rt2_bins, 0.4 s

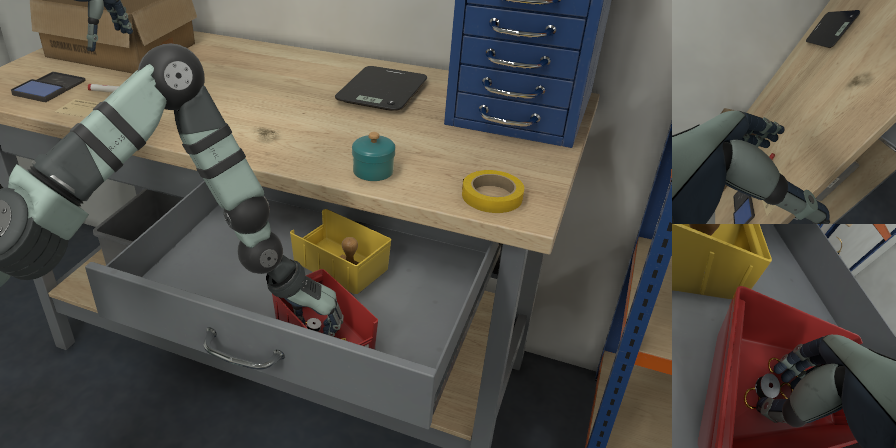R 369 -499 23, 8 15 -99, 38 -92 -11, 31, tips 12 18 105, 18 61 105, 3 61 106, -11 61 102. L 525 -19 419, 0 0 -100, -100 0 0, 81, tips 13 10 103, 18 -89 104, 3 -89 105, -11 -90 102. Camera -419 -903 852, 74 34 -57, 41 -91 -1

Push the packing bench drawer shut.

0 122 127 174 128 128 131 158 128 128 128 128 128 128 128 128 128 128 128 128 128 128 128 128 128 128 0 128 128 128 128 128 128 128 128 128 128 128 128
